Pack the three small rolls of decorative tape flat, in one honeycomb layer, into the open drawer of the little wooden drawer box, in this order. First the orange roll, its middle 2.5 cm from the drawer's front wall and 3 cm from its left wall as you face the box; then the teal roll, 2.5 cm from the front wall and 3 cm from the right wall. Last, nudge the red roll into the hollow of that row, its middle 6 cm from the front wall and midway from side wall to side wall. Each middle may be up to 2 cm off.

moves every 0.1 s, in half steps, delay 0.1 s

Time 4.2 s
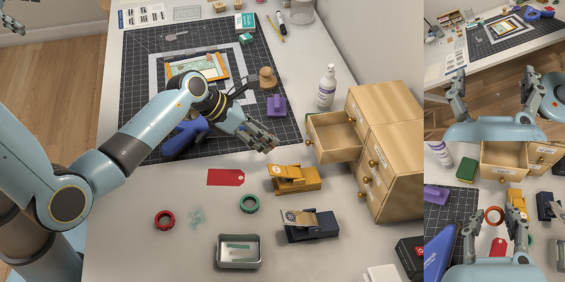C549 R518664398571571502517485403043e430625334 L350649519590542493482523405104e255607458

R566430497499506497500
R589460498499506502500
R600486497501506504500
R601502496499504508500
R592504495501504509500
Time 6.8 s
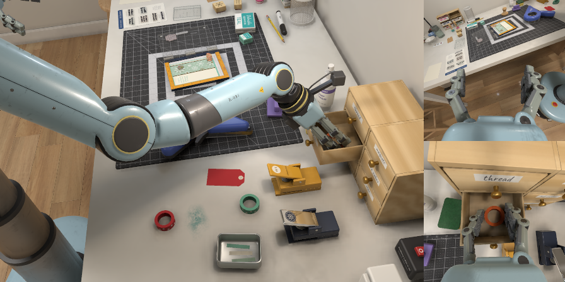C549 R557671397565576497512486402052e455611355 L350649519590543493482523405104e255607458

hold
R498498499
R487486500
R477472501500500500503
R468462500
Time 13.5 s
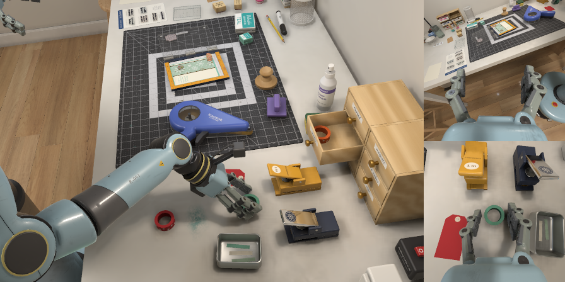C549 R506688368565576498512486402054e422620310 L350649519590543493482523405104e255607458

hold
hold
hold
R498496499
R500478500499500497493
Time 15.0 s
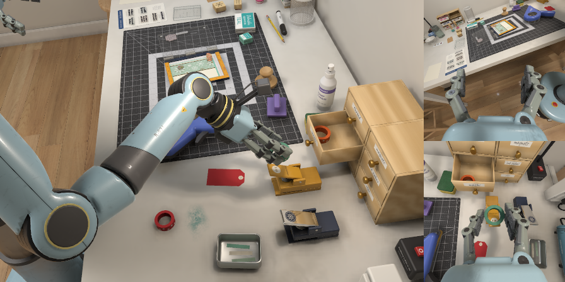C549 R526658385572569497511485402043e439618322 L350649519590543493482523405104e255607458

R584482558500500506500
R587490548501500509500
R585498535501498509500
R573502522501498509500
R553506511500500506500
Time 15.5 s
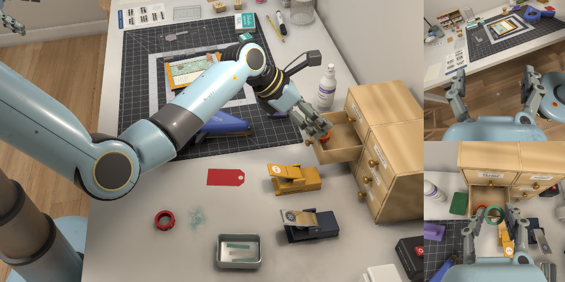C549 R546656396567574497512486402043e449616340 L350649519590543493482523405104e255607458

R532504504501500504500
R515502501
hold
hold
hold
R500500500
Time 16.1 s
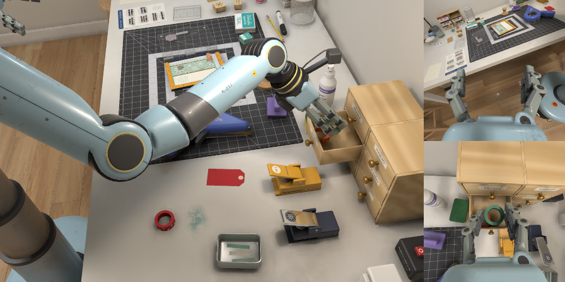C549 R552657397565576498513486402043e454612347 L350649519590543493482523405104e255607458

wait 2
R504514499
R511528499
R519538500
R523536501
R525532502
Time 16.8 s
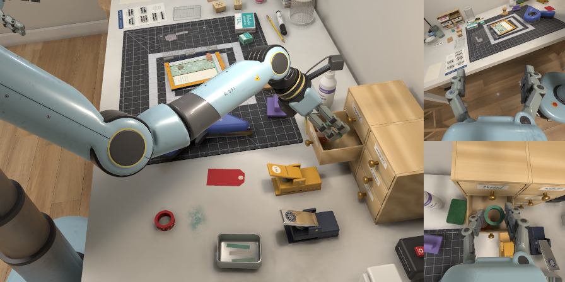C549 R555663397565576498513486402043e455611351 L350649519590543493482523405104e255607458

R523528499
R516524501
R509522503
R503518503
R502512501
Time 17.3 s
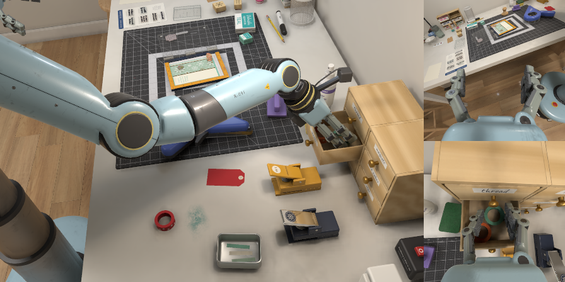C549 R560669397565576498513486402043e457609356 L350649519590543493482523405104e255607458

R500506500
R498504499500500500510
R498502499500500500506
hold
hold
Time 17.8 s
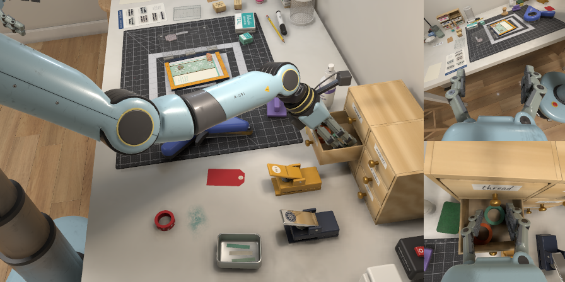C549 R560671397565576498513486402049e457609358 L350649519590543493482523405104e255607458

R498496499
R490484499
R477472499500500500503
R468462500
R465458499500502500525
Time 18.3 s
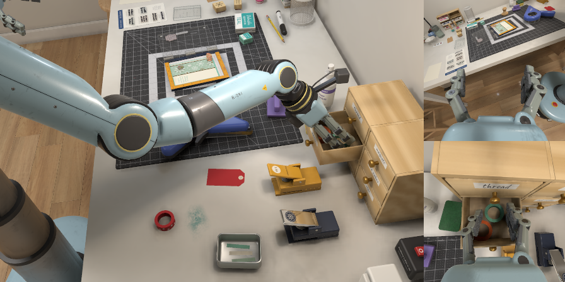C549 R558669397565576498513486402049e456611355 L350649519590543493482523405104e255607458

R473456487501512496500
R487462470504520493540
R513484456505528491534
R534506450505532491500
R539528465505528491500
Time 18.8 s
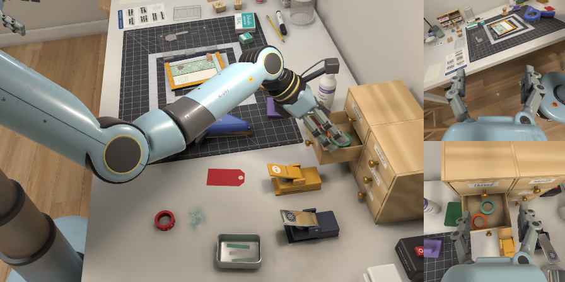C549 R553660392567573491500488401097e453613347 L350649519590542493482523405104e255607458

R535540484504518493500
R530542497501510496500
R530536504
R525530506
R518524502
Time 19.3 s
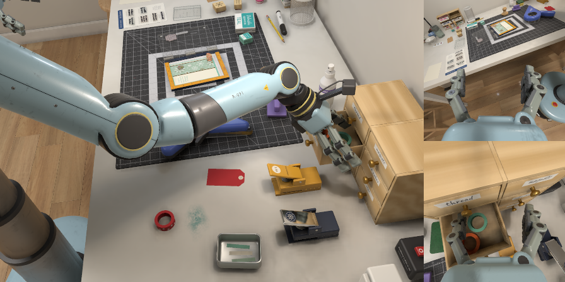C549 R563669388569571483484491402104e458608359 L350649519590543493482523405104e255607458

R509512492
R499502483
R490500473
R484500472
R477502475
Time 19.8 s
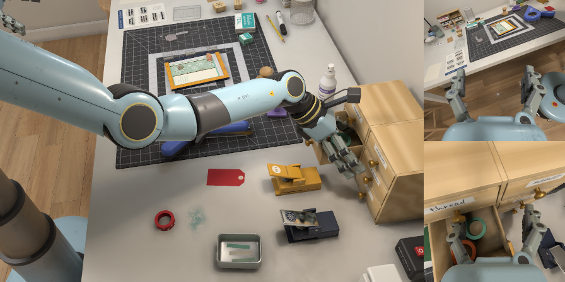C549 R564672384569570483484491402104e458609355 L350649519590543493482523405104e255607458

R469502479
R469502479
R475502479
R484502484
R494500494
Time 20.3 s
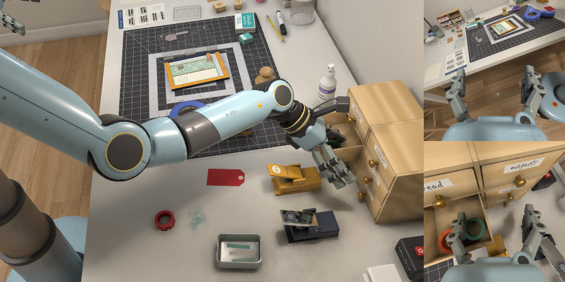C549 R557672379569570483484492402104e453613345 L350649519590542493482523405104e255607458

R498490499
R502476501
R496460499
R487450496
R474448496
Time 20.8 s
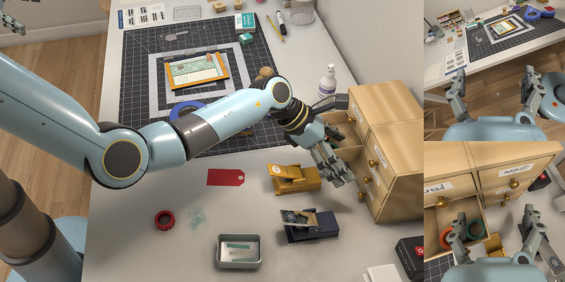C549 R556666378569570483484491402104e453613341 L350649519590543493482523405104e255607458

R464448494
R449456494
R443468494
R460484495
hold
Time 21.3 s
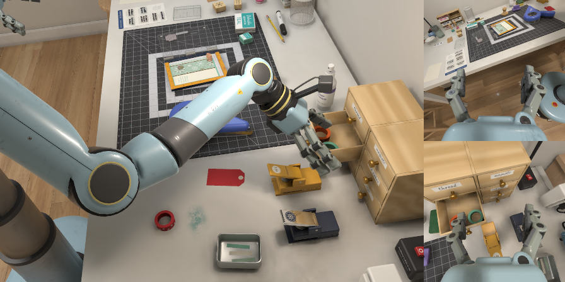C549 R546656377569570483485491402104e450613331 L350649519590542493482523405104e255607458

hold
hold
R478496497501500498495
R452494492499498496486
R425498485498496493500
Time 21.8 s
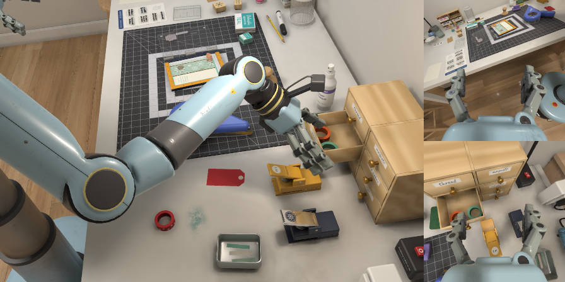C549 R541655377569570483485491402097e447614326 L351649519590543493482523405104e255607458

R407502482496492492488
R395506480496490494500
R389508478495490496485
R387512477495490496500
R387514477497490497485
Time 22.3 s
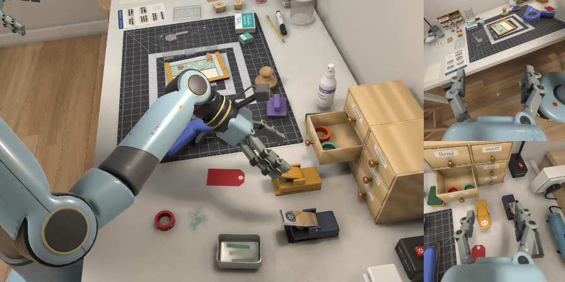C549 R516655372574565486492489401070e432616310 L350649519590543493482523405104e255607458

R387514477496490499500
R386512477497490501500
R386512477497490503500
R386514477498490506500
R386514477497490508500
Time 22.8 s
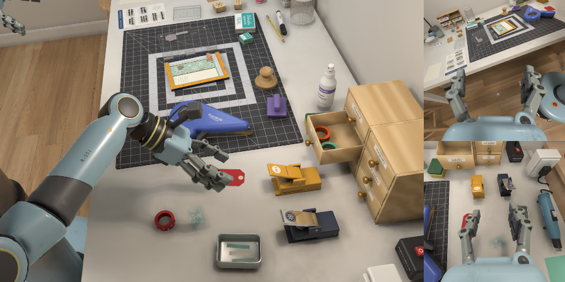C549 R487658366575565492501486401059e408616298 L350649519590543493482523405104e255607458

R387516477497490509500
R392528477498490512500
R399544479498490512500
R425568484500494513500
R453584489501498511500
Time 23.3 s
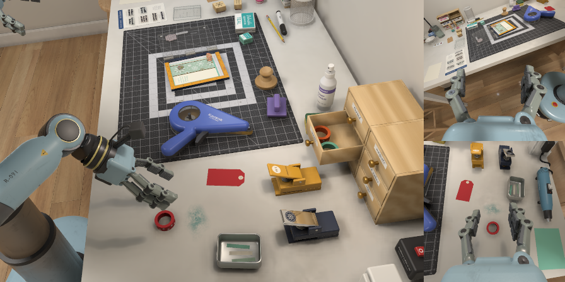C549 R462664361570571496510485402059e382612295 L350649519590543493482523405104e255607458

R481580494501498509500
R496562499500498506500
R502536501501500504500
R500516500501500504500
R500504500
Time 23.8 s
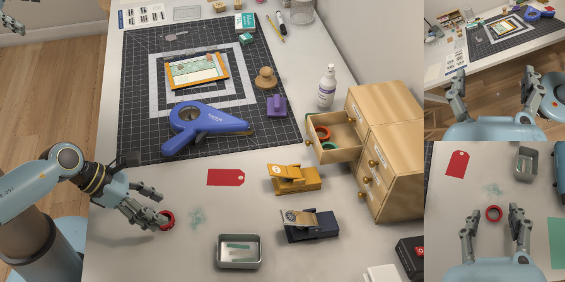C549 R456682360566575497512486402059e377613299 L350649519590543493482523405104e255607458

hold
hold
hold
hold
R505516497
R509532497500500500495
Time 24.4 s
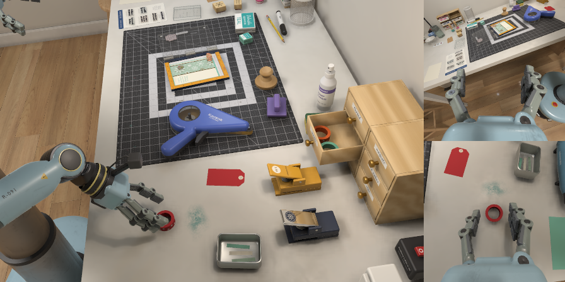C549 R457682360565576498512486402059e378613299 L350649519590543493482523405104e255607458

R508532496
R503518499
R498508499
hold
R500500500
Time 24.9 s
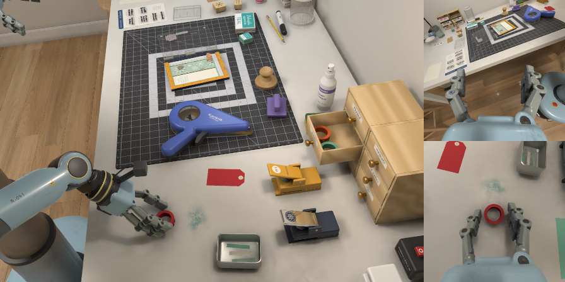C549 R458688359565576498512486402054e379614300 L350649519590543493482523405104e255607458

R500500500500500500483
hold
hold
hold
R500494500
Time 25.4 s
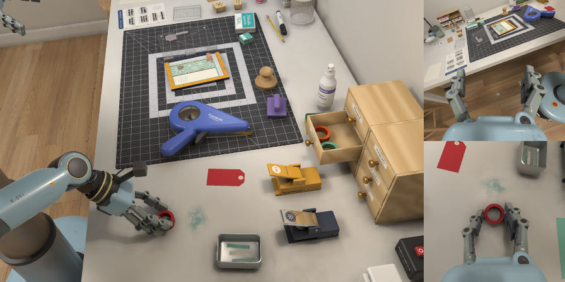C549 R458688359565576497512486402043e379615300 L350649519590543493482523405104e255607458

R500474500501500498500
R502450501499500496500
R508424503498500493500
R521408507499500491500
R547412518499502489500
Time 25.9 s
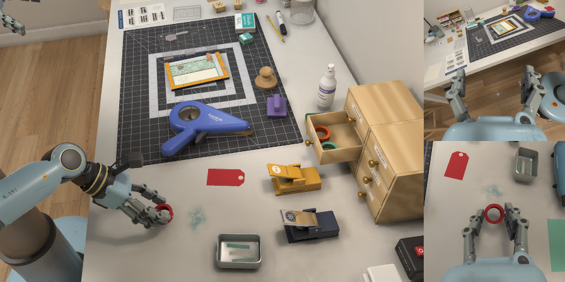C549 R458679359567574497512486402043e378613298 L350649519590542493482523405104e255607458

R574426531499500489500
R595450542499500491500
R604470547501500492500
R608480549500500494500
R606482548499500496500
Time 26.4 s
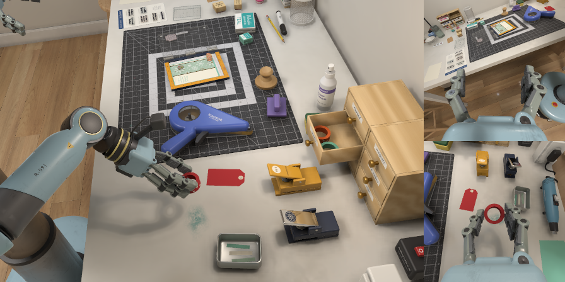C549 R477663368572569497511485402043e399617299 L350649519590543493482523405104e255607458

R606482548
R607484546
R607484546
R606484548501500503500
R606484550501500504500
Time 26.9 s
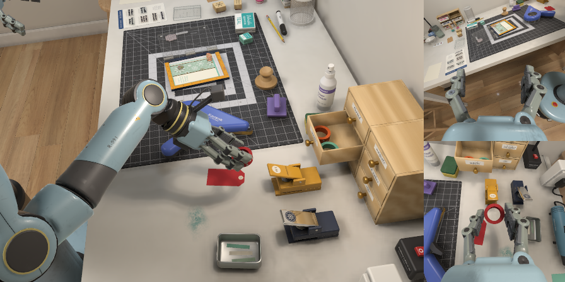C549 R505659380574568497510484402043e424620312 L350649519590543493482523405104e255607458

R606484548501498504500
R605488546502498507500
R606490542501500509500
R604496537501500509500
R597502530500498506500
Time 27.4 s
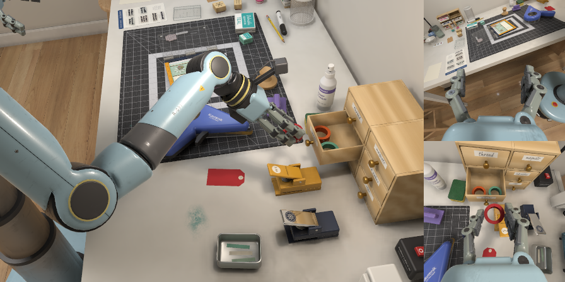C549 R532655392569572497511485402043e443618332 L350649519590543493482524405104e255607458

R580508518500498506500
R559508511501500504500
R534506505501500503500
R514504503
hold
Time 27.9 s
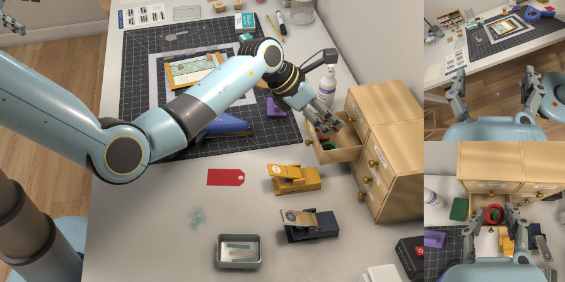C549 R552657397565576497512486402043e454612346 L350649519590543493482523405104e255607458

R500500500
hold
hold
hold
R506514502
R512528502
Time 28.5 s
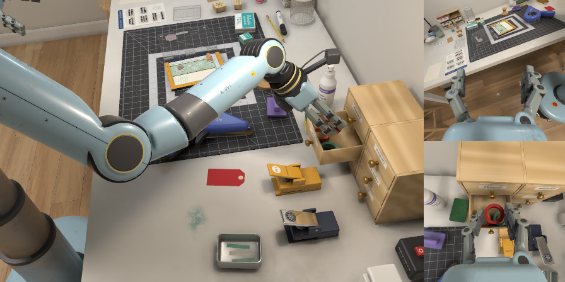C549 R552657397565576498512486402043e454613347 L350649519590543493482523405104e255607458

R520536504
R524536504
R527534503
R525532502
R520528503
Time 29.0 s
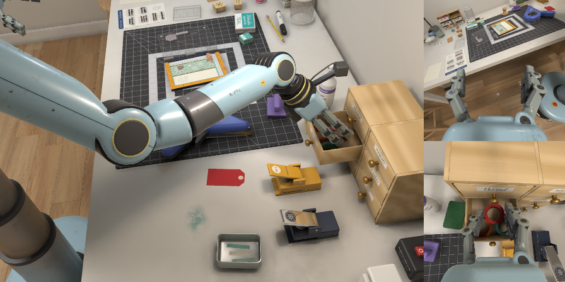C549 R558667398565576498512486402043e456610355 L350649519590543493482523405104e255607458

R516522503
R512516502
R508512503
R506506502
R502504501500500500510
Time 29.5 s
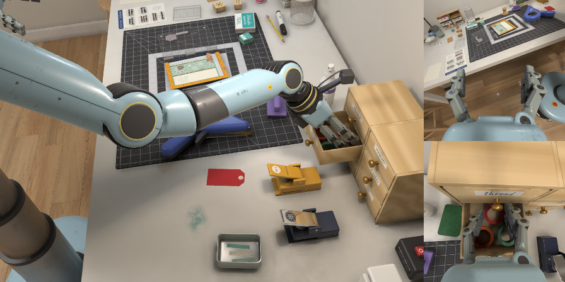C549 R561671398565576498512486402043e458608360 L350649519590543493482523405104e255607458

R500500500500500500506
hold
R500500500
hold
hold
R498496499
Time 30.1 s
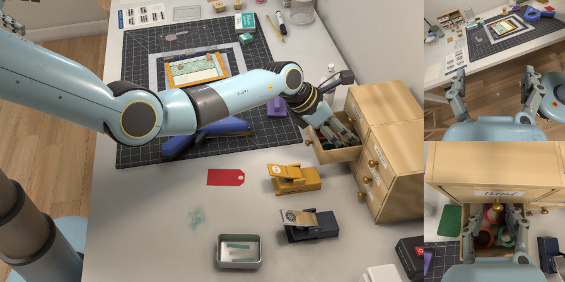C549 R562672398565576498512486402049e458607360 L350649519590543493482523405104e255607458

R487486500
R477474499500500500503
R466462499
R465456497500502500523
R473456485503510499500
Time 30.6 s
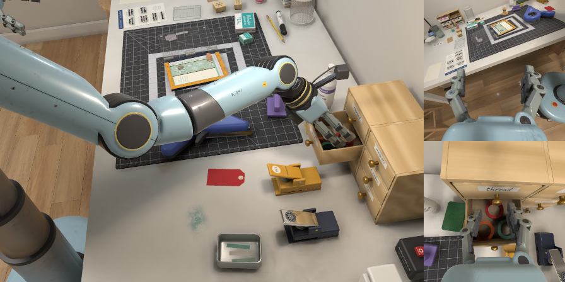C549 R556666399565576498513486402054e455612353 L350649519590543493482523405104e255607458

R484460467504520499526
R492480441505530497500
R500504424506532496500
R523530442506528496500
R546542475503520497500
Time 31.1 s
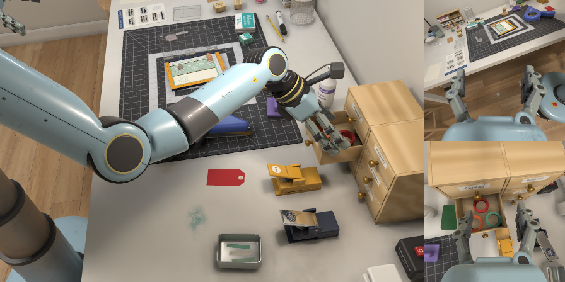C549 R554661386566574487492490401084e454612345 L350649519590542493482523405104e255607458

R542544501
R523536506
R509526503
R503516499
R490508499
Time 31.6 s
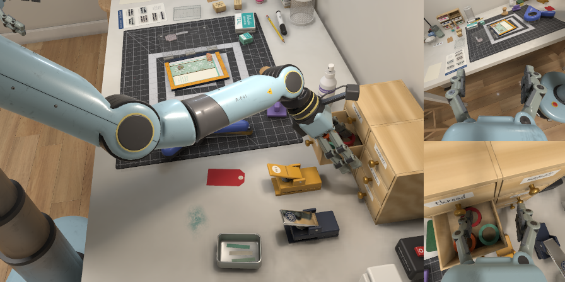C549 R561670385565574484485491401084e458609355 L350649519590543493482523405104e255607458

R478502497
R475500494
R477500492
R485502495
R494500498
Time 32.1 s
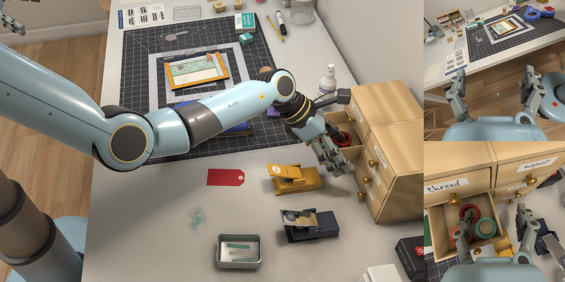C549 R556671384566574484485492401084e454612350 L350649519590543493482523405104e255607458

R500490500
R502476501
R496460499
R484452497
R472448495
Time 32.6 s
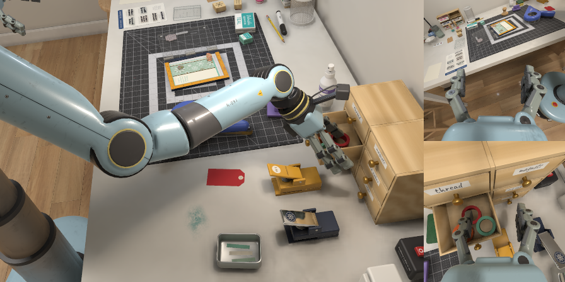C549 R556667384565574484485491401084e454612348 L350649519590543493482523405104e255607458

R464448494
R452456492
R441464493500502500520
R435460491
R437454492
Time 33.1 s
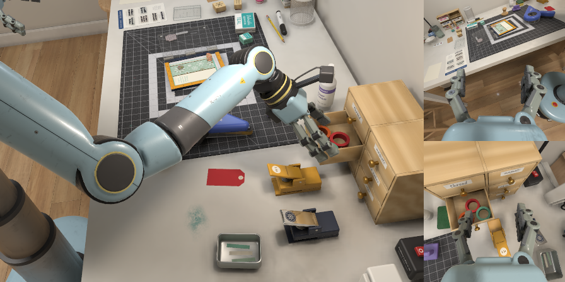C549 R543654383566574484485491401089e450614334 L350649519590543493482523405104e255607458

R450456492
R462464494
R480480497
hold
R500500500
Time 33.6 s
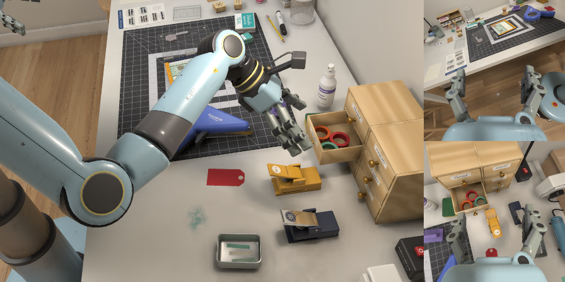C549 R533645381566574484485491401104e449613327 L350649519590542493482523405104e255607458

hold
hold
hold
hold
hold
